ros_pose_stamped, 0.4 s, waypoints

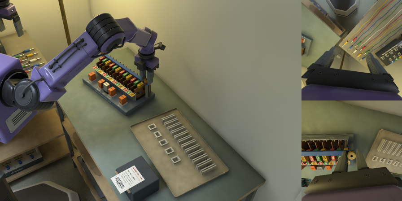R 524 -418 133, 0 0 -100, -22 -98 0, 28. L 443 217 266, 0 0 -100, 0 100 0, 94. Base. Camera -435 -858 1018, 66 29 -69, 40 -91 0
right_pose: {position: {x: 0.5235, y: -0.4179, z: 0.1335}, orientation: {x: 0.994, y: -0.109, z: -0.002, w: 0.001}}
right_gripper: {position: 0.0277}
left_pose: {position: {x: 0.4434, y: 0.2167, z: 0.2661}, orientation: {x: -0.001, y: 1.000, z: 0.000, w: 0.000}}
left_gripper: {position: 0.0940}
base: {forward: 0.0000, left: 0.0000, turn_left: 0.000}

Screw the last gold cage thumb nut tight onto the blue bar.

right_pose: {position: {x: 0.5236, y: -0.4177, z: 0.1332}, orientation: {x: 0.929, y: -0.371, z: -0.002, w: 0.000}}
right_gripper: {position: 0.0198}
left_pose: {position: {x: 0.4432, y: 0.2166, z: 0.2662}, orientation: {x: -0.001, y: 1.000, z: 0.000, w: 0.000}}
base: {forward: 0.0002, left: 0.0000, turn_left: 0.000}
